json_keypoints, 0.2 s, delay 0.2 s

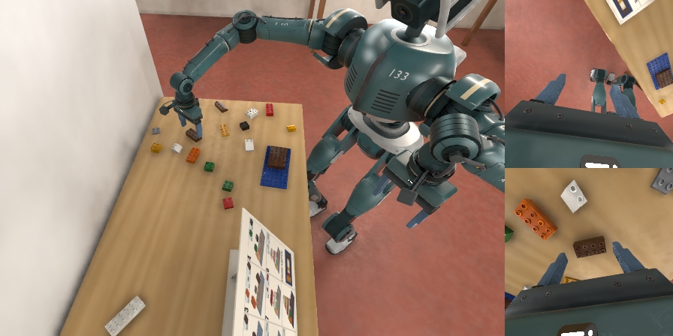R 549 -408 50, 1 1 -100, 28 -96 0, 84. L 357 298 303, 0 -1 -100, -1 -100 1, 82. Base. Camera 782 373 815, -34 -51 -79, -84 54 2
{"right": {"points": [548.0, -408.9, 170.0, 534.2, -358.1, 50.2, 563.1, -458.4, 49.8]}, "left": {"points": [356.3, 298.4, 423.4, 356.5, 246.5, 303.7, 357.3, 348.9, 303.1]}, "base": [0.0, 0.0, 0.000]}

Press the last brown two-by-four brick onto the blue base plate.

{"right": {"points": [545.3, -411.0, 155.7, 531.8, -360.4, 35.7, 560.6, -460.8, 35.6]}, "left": {"points": [356.2, 298.4, 423.5, 356.4, 246.5, 303.8, 357.3, 348.9, 303.2]}, "base": [0.1, 0.0, 0.000]}
